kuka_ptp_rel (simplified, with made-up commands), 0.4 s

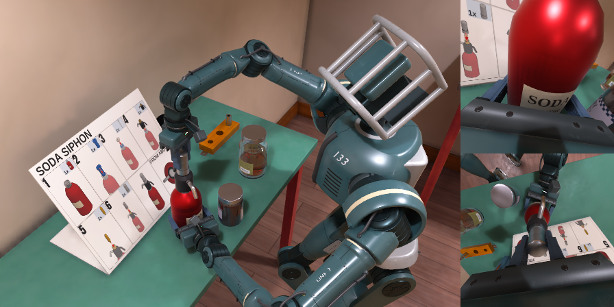R joints 121 7 -110 62 124 -92 83, 525 -32 1113, 0 0 -100, 55 83 0, 33. L joints 60 33 -91 90 -139 -8 23, 529 -42 880, 43 -88 -17, -90 -44 0, 93. Torso joints 369. Base. Camera 425 846 1914, -3 -75 -66, -100 4 0

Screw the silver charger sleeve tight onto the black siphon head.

R: PTP_REL {A1 3.29, A2 -1.83, A3 -6.93, A4 -0.42, A5 6.32, A6 2.91, A7 42.47}
R: GRIP(19.5)
L: PTP_REL {A1 -0.08, A2 -0.01, A3 -0.06, A4 -0.10, A5 0.12, A6 -0.16, A7 -0.19}
L: GRIP(76.0)
SET_torso({t1 1.0})
